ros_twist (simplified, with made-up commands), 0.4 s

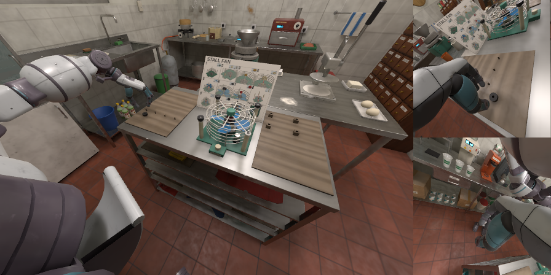R 620 -439 284, 0 0 -100, -100 9 0, 36, tips 21 30 153, 30 86 155, 6 86 155. L 448 810 77, 0 0 -100, -91 42 0, 39, tips 21 -28 153, 30 -88 154, 6 -88 155. Base. Head 45 45. Camera 215 58 496, 50 50 -70, 71 -71 0

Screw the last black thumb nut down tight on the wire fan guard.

right_twist: {linear: {x: 0.000, y: 0.000, z: 0.000}, angular: {x: 0.00, y: 0.00, z: 0.00}}
right_gripper: {position: 0.036}
right_thumb: {thumb_x: 0.000, thumb_y: 0.000, thumb_z: 0.000}
right_index: {index_x: 0.000, index_y: 0.000, index_z: 0.000}
right_middle: {middle_x: 0.000, middle_y: 0.000, middle_z: 0.000}
left_twist: {linear: {x: -0.021, y: -0.027, z: -0.053}, angular: {x: 0.00, y: 0.00, z: 0.00}}
left_gripper: {position: 0.039}
left_thumb: {thumb_x: 0.000, thumb_y: 0.000, thumb_z: 0.000}
left_index: {index_x: 0.000, index_y: 0.000, index_z: 0.000}
left_middle: {middle_x: 0.000, middle_y: 0.000, middle_z: 0.000}
cmd_vel: {linear: {x: 0.000, y: 0.000}, angular: {z: 0.000}}
head: {pan: 0.00, tilt: 0.00}
